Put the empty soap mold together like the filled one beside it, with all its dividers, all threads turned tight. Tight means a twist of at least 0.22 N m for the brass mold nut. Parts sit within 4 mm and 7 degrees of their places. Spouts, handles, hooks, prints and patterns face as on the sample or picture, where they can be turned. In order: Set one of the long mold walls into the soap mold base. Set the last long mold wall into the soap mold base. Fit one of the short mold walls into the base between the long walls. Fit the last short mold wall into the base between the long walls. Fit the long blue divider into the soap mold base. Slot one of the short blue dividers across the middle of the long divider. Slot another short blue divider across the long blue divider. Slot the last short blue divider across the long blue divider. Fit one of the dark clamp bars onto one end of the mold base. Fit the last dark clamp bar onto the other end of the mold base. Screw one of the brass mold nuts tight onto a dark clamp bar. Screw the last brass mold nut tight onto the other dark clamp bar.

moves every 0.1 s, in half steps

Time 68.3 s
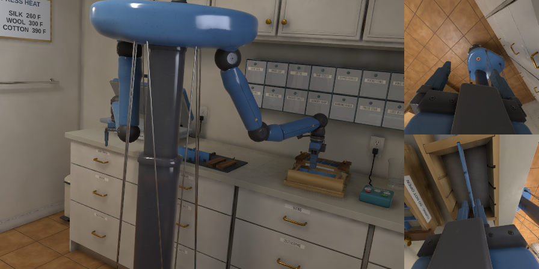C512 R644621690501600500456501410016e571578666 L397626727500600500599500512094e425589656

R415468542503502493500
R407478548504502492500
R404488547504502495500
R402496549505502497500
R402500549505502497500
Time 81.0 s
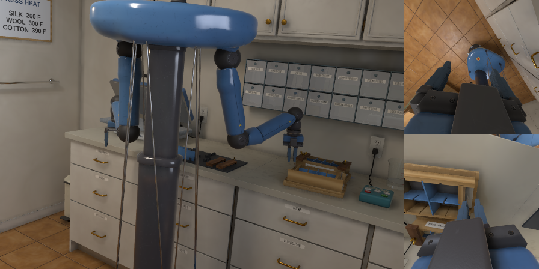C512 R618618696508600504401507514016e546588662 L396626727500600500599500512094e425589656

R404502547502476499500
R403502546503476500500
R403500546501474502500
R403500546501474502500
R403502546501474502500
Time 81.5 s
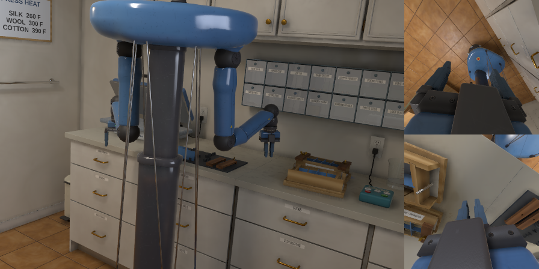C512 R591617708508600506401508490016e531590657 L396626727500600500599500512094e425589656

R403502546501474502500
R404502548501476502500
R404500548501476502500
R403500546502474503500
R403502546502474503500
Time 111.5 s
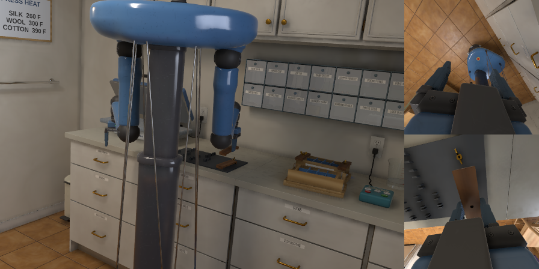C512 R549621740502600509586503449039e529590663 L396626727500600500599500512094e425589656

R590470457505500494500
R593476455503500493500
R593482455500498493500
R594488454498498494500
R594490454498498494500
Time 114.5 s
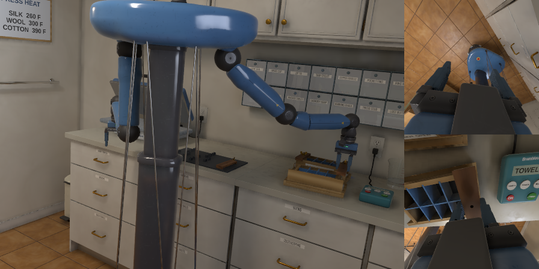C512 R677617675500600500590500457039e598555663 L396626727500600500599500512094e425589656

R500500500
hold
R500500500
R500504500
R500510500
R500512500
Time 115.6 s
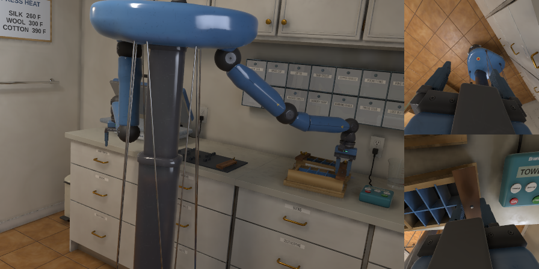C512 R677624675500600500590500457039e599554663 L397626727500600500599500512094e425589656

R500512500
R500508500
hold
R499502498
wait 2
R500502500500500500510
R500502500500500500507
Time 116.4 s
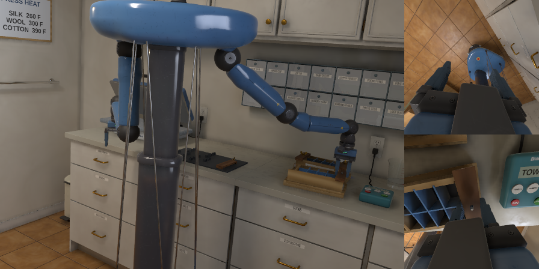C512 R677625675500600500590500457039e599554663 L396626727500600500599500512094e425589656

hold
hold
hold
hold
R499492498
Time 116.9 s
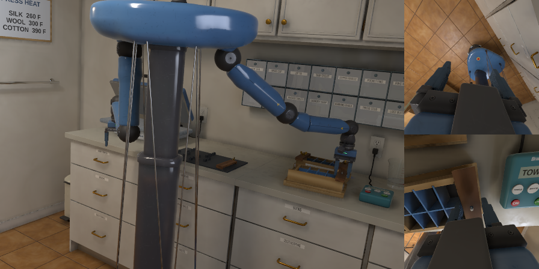C512 R677625675500600500590500457046e599554663 L397626727500600500599500512094e425589656

R497480500
R491468504500502500500
R476462512
R453464523
R428476536500502500500
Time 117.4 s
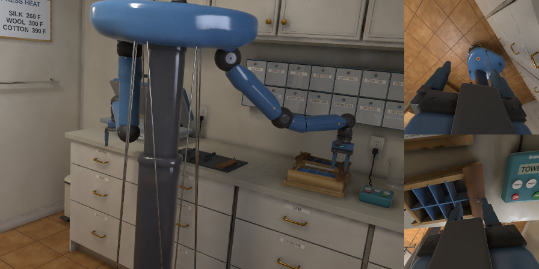C512 R672617677500600500590500456046e592561664 L397626727500600500599500512094e425589656

R412486545
R404494547501504502500
R402500549500504500500
R403502550500502497500
R405502549504502495500
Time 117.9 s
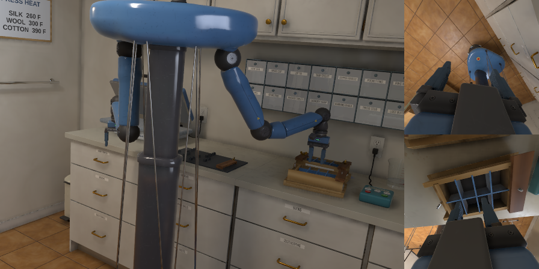C512 R649615689502600500589498454046e571577667 L396626727500600500599500512094e425589656

R405502549505504494500
R403500550505504494500
R405500552504502495500
R403500550505502497500
R403502550504502499500
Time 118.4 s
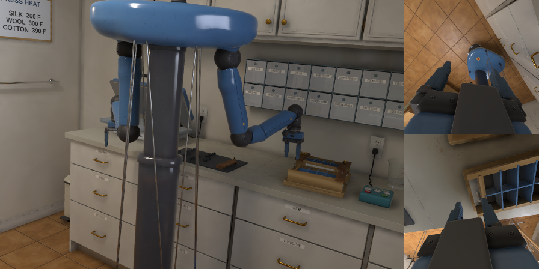C512 R620615704509600504587494451046e550586665 L396626727500600500599500512094e425589656

R405502549504502499500
R405502549504502502500
R403504550504502502500
R403506550504502502500
R403506550503504505500
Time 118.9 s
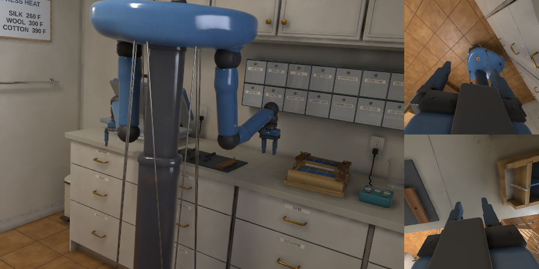C512 R593616717509599507586496449046e536589662 L396626727500600500599500512094e425589656

R403508550
R402514549502502506500
R404516548502502506500
R405522549499502506500
R407528548497502507500
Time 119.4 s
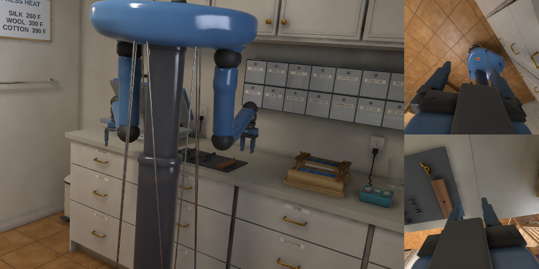C512 R567620730505600507584500446046e530590659 L396626727500600500599500512094e425589656

R412534545496504508500
R418544540493504507500
R432552532492502506500
R454554522492502503500
R475546513
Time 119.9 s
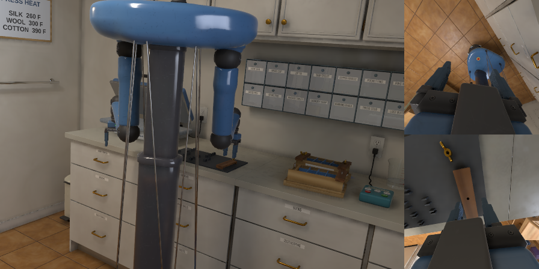C512 R547632740501600500583500444046e529590663 L396626727500600500599500512094e425589656

R490532507500500503500
R497520502
hold
R500502500500500500500
R500500500
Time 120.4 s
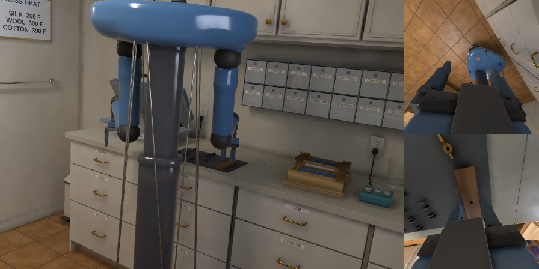C512 R546637741500600500583500444046e529590663 L396626727500600500599500512094e425589656

hold
R500504500
R499516498
R497522500
R497520500
R500514500
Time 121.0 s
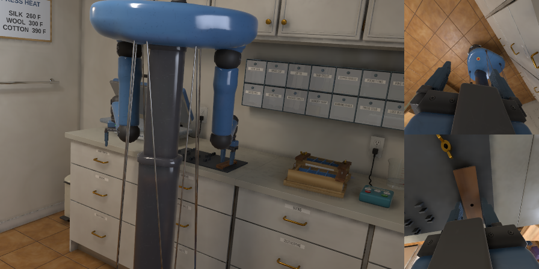C512 R545641741500600500583500444046e529590663 L396626727500600500599500512094e425589656

hold
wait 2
R500500500500500500460
R500500500500500500460
R500500500500500500460
hold
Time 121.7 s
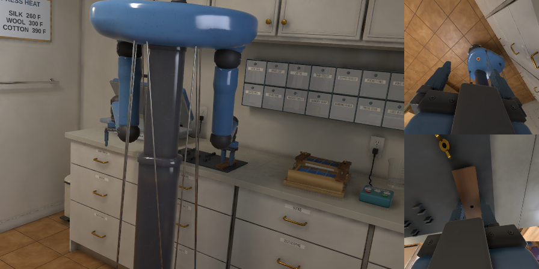C512 R545642740500600500583500444039e529590663 L396626727500600500599500512094e425589656

R500498500500500500490
R500498500500500500490
R500492500500500500490
R502480499
R508464497
R515448494502498499500
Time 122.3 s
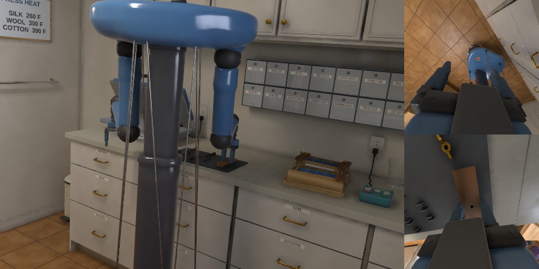C512 R546637740500600500583500444039e529590663 L396626727500600500599500512094e425589656

R529436489505496497500
R547432484508496497500
R566436479509496496500
R584446473510496493500
R593456469509498491500
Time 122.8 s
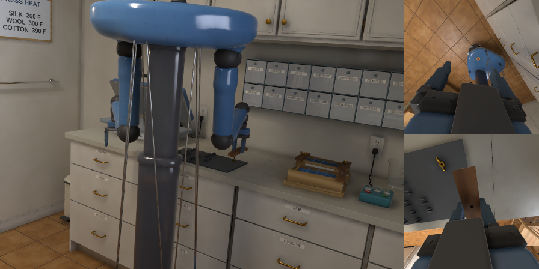C512 R558622736503600507585502447039e530590662 L396626727500600500599500512094e425589656

R598464466506498491500
R600472465501496492500
R601478463500496493500
R603484462498496494500
R603490462497496495500
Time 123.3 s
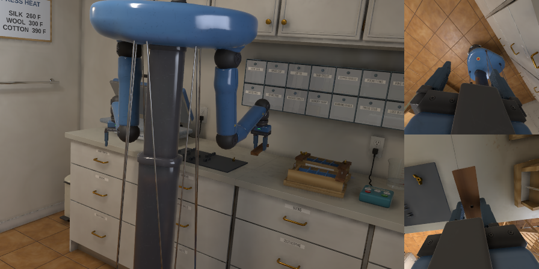C512 R588613725509599511587498450039e536589664 L396626727500600500599500512094e425589656

R603492462497496495500
R605494461497496495500
R605496461495498496500
R603498462494498499500
R600500462492496503500
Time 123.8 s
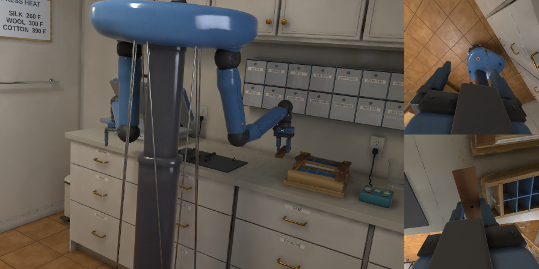C512 R617611715510599508588494453039e550586669 L396626727500600500599500512094e425589656

R596500463490496507500
R586500467491496509500
R571500472492498510500
R551498479496498508500
R532498487498498504500
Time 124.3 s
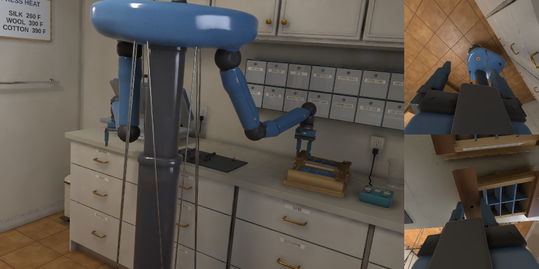C512 R638612706502600501590499456039e568578673 L397626727500600500599500512094e425589656

R517498493
R505498497498500501500
hold
hold
hold
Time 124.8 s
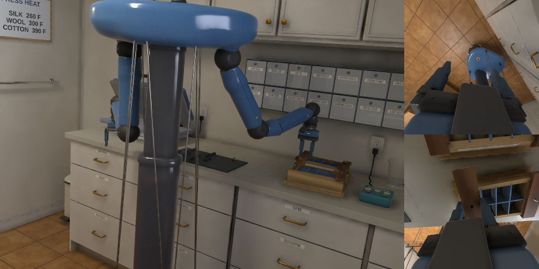C512 R640611705501600500590499457039e571576673 L396626727500600500599500512094e425589656

B498502500
B493510500
B487521500
B483527500
B483527500
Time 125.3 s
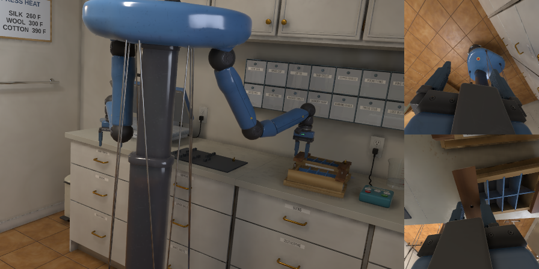C512 R631612701500600500590500457039e563576669 L387626723500600500599500512094e417589652

B487520500
B494509500
R513510505
hold
hold
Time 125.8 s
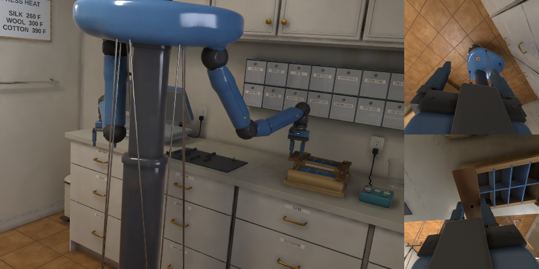C512 R626612699501600500590499457039e557576667 L382626721500600500599500512094e411589649

hold
hold
hold
hold
hold
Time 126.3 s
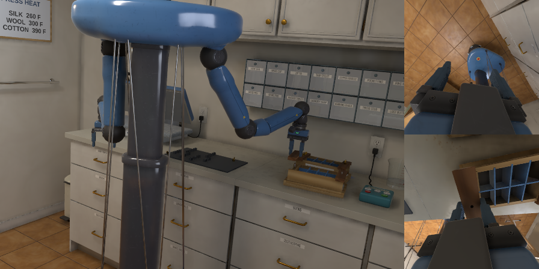C512 R625611698501600500590499457039e557576667 L382626720500600500599500512094e411589649

hold
R509512503
R508516501
R502514499500500500500
R498510497
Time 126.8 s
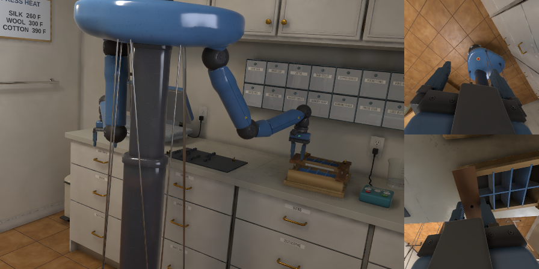C512 R628615699500600500590500457039e557576667 L383626721500600500599500512094e411589650

hold
R500502500
R501502502500500503500
hold
hold
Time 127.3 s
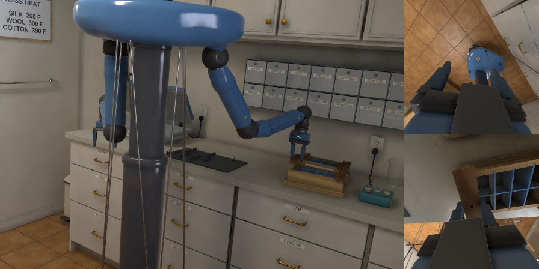C512 R628616699499600500590501457039e557576667 L383626721500600500599500512094e411589649

hold
hold
R497498500
R496498498
hold
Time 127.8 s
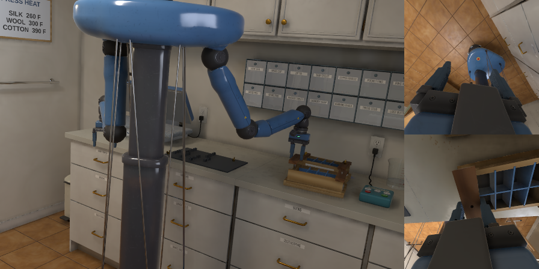C512 R627615699499600500590501457039e557576667 L383626721500600500599500512094e411589649

hold
hold
R498510501500500497500
R496520501
R497518500
R500510500
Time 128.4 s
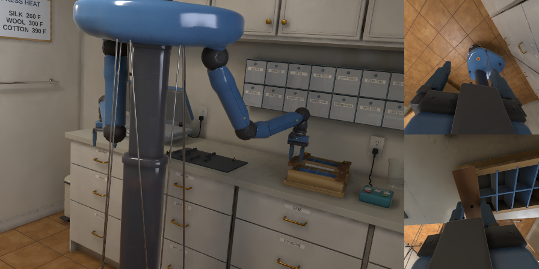C512 R627618699501600500590500457039e556577666 L383626721500600500599500512094e411589649

R499508498
R499510498
R500514500
R500516500
R500516500
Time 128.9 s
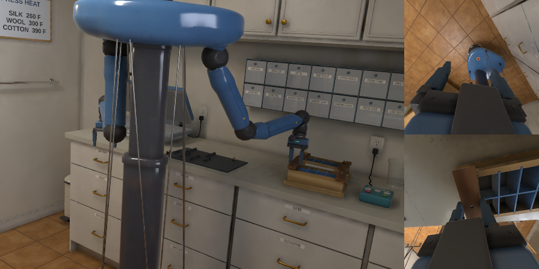C512 R627622699500600500590500457039e555578666 L383626721500600500599500512094e411589649

R500516500
R500512500
R500508500
hold
hold
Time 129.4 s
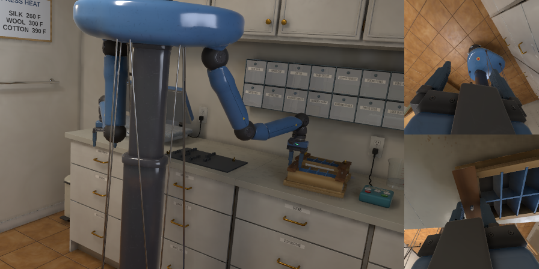C512 R627625699500600500590500457039e555578666 L383626721500600500599500512094e411589649

hold
hold
R500500500500500500510
R500500500500500500507
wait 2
R500494500
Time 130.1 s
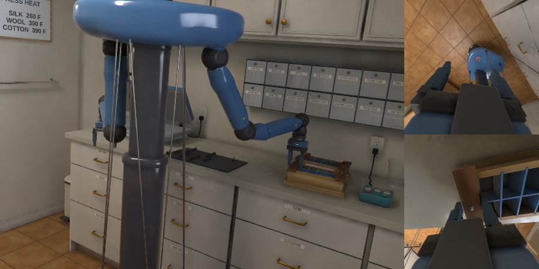C512 R627625699500600500590500457046e555578666 L383626721500600500599500512094e411589649

R500482500
R493470505
R481462515500498500500
R464464532500496500500
R446474552500496500500
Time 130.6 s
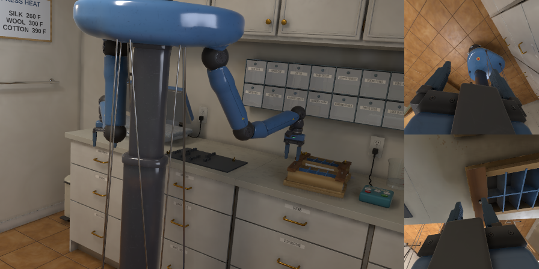C512 R621617704501600500591499458046e553578667 L383626721500600500599500512094e411589649

R434484566500496500500
R428494572500496500500
R427500573500496500500
R425502571501496502500
R425502571501496502500
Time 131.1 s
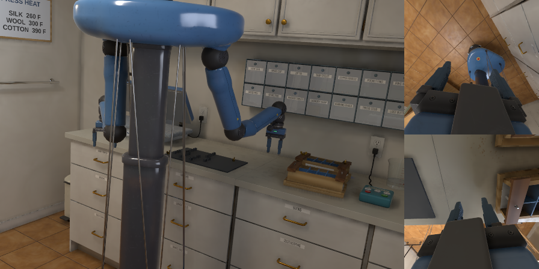C512 R601616724501600500592499462046e544581673 L383626721500600500599500512094e411589649

R427502573501496502500
R427504573500496500500
R427506573500496500500
R427508573501494502500
R427512573
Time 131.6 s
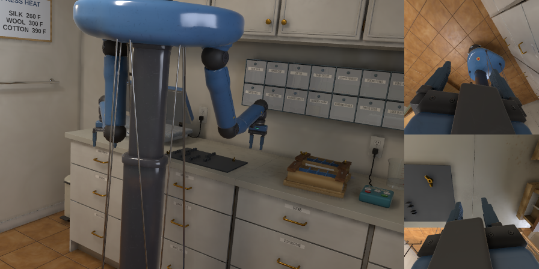C512 R581617744501600500594499466046e537580680 L383626721500600500599500512094e411589649

R427516570500496500500
R427518570500494500500
R430524568
R437530563503496500500
R448536551503496500500
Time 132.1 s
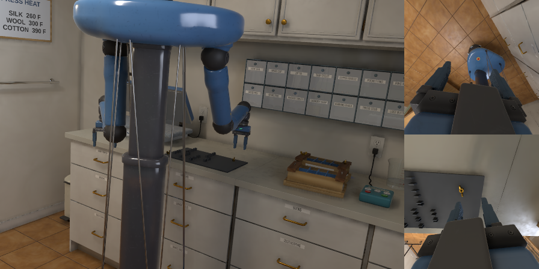C512 R562624763501600500595499470046e531578689 L383626721500600500599500512094e411589649

R463540538
R477538523500498500500
R490528510
R498516501
hold
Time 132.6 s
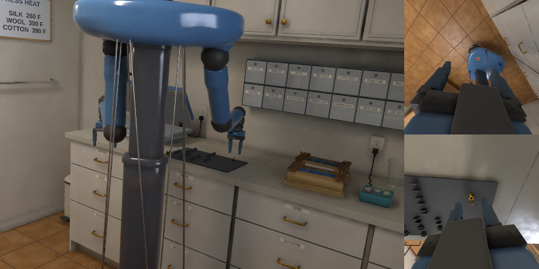C512 R557632767501600500596499471046e530576692 L383626721500600500599500512094e411589649

R500500500
R500500500
hold
hold
hold
R502500499
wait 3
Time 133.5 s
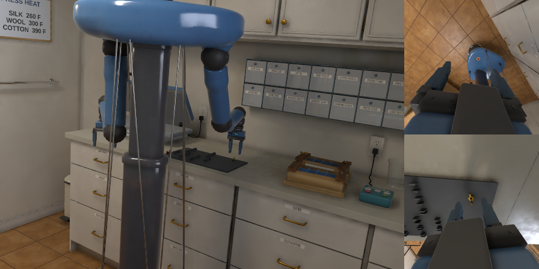C512 R557633767501600500596499471046e530576692 L383626721500600500599500512094e411589649

R500510500501500502470
R499520498
R499522498
R499520498500498500500
R499520498
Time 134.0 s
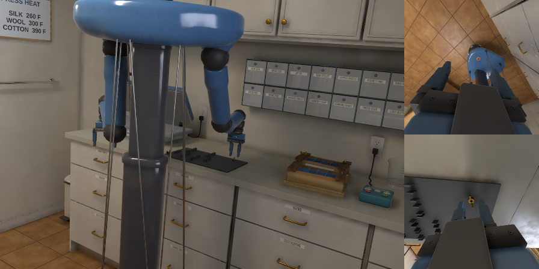C512 R557637767500600500596500472026e530576692 L383626721500600500599500512094e411589649

R499520498
R500516500
R500512500
R500506500
R500502500
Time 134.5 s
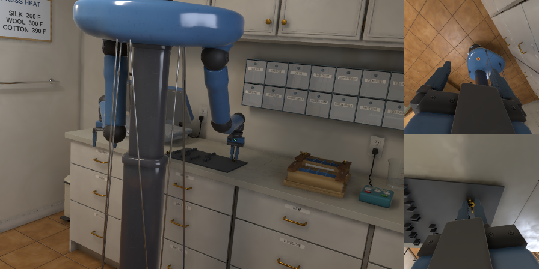C512 R557641767500600500596500472016e530576692 L383626721500600500599500512094e411589649

hold
hold
R500500500500500500484
hold
hold
hold
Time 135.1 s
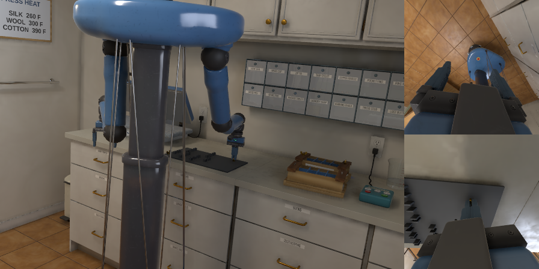C512 R557641767500600500596500472004e530576692 L383626721500600500599500512094e411589649

hold
hold
R500494500500498500500
R502482499500494500500
R504466495500488500500
R507456493500482500500
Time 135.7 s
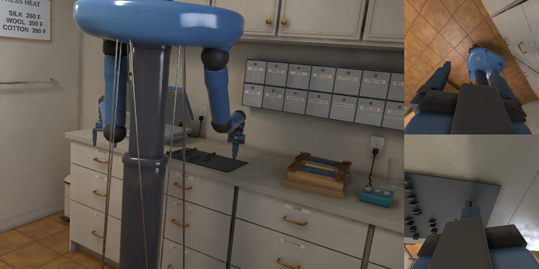C512 R558636766500600500598500479003e530577691 L383626721500600500599500512094e411589649

R516448484500476500500
R527440472500468500500
R537440462500464500500
R547448455497464500500
R551456450497464500500
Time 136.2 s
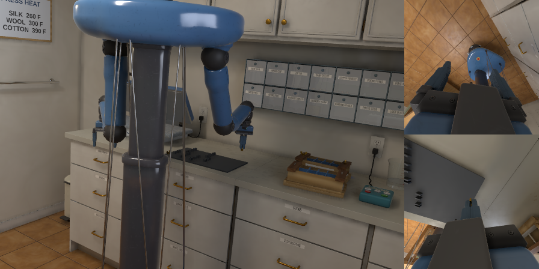C512 R567621757500600500600500510003e532578687 L383626721500600500599500512094e411589650

R554464448500464500500
R555472447502464499500
R557478446502464496500
R559482444504464495500
R559484444504464495500
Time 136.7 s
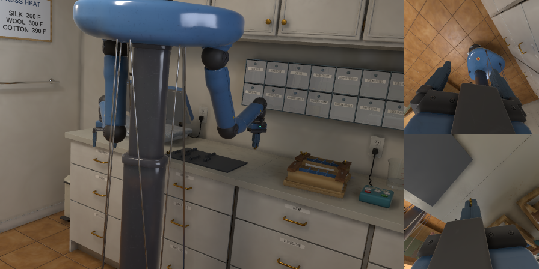C512 R583614742502600503590497543003e537581680 L383626721500600500599500512094e411589650

R559486444501464494500
R560490443501462494500
R560492443499462496500
R559494442498464497500
R559494442498464497500
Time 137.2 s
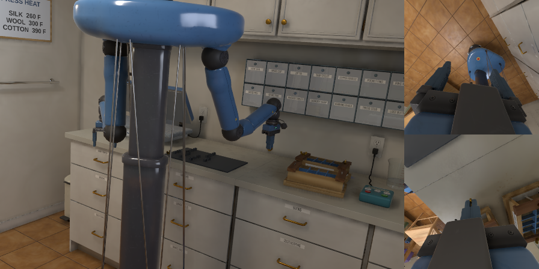C512 R600612726504600505569494572003e541581673 L383626721500600500599500512094e411589650

R559496442498464497500
R559496442496464498500
R561498440496464498500
R559500442496464498500
R558500443496464501500
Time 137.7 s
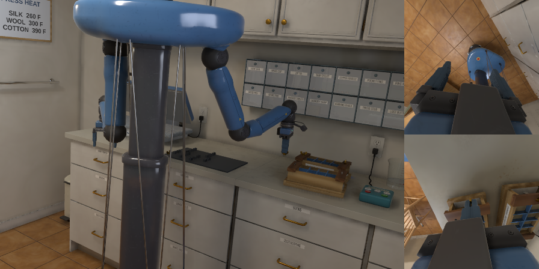C512 R616611710504600503541496591003e549580669 L383626721500600500599500512094e411589649

R553500446495466503500
R547498452495470503500
R537498462495476503500
R526498474497486502500
R512500486500494500500
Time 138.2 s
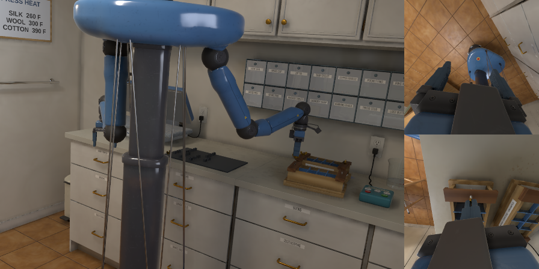C512 R627611699500600500520500598003e557576667 L383626721500600500599500512094e411589649

R504498495500498500500
hold
hold
hold
R500510500
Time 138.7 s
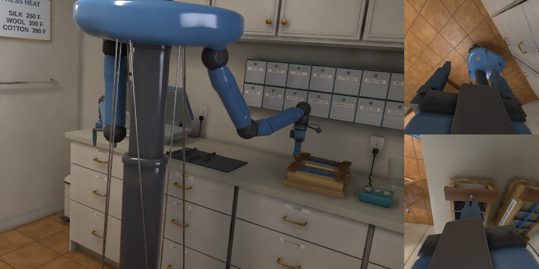C512 R627611699500600500520500598003e558576667 L383626721500600500599500512094e411589649

R500520500
R499524498
R499522498
R500518500
R500514500
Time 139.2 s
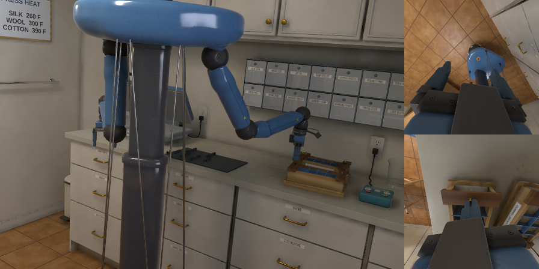C512 R627617699500600500520500598003e556577666 L383626721500600500599500512094e411589649

R500512500
R500514500500502500500
R500516500500514500500
R500516500501532502500
R500516500500564503500
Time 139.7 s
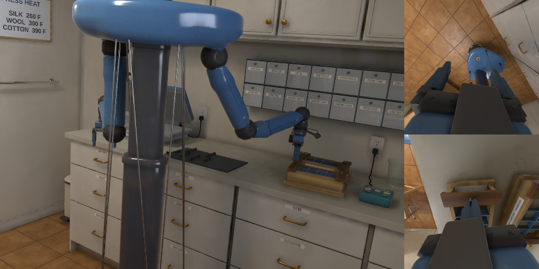C512 R627617699501600501537499593003e556577666 L382626721500600500599500512094e411589649

R498516501500592503500
R498516501500606503500
R498516501501608502500
R498516501501608502500
R500516503500608503500
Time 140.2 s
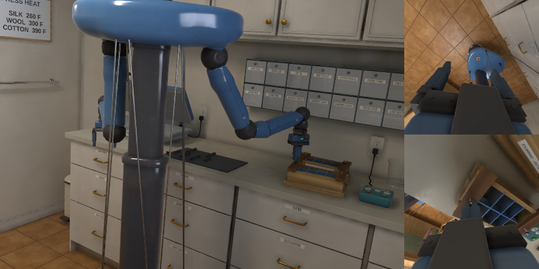C512 R627617698501600501596499530003e556577666 L382626721500600500599500512094e411589649

R500516503500606503500
R501516504500608500500
R501516504501608502500
R501516504501608502500
R501516504501608502500
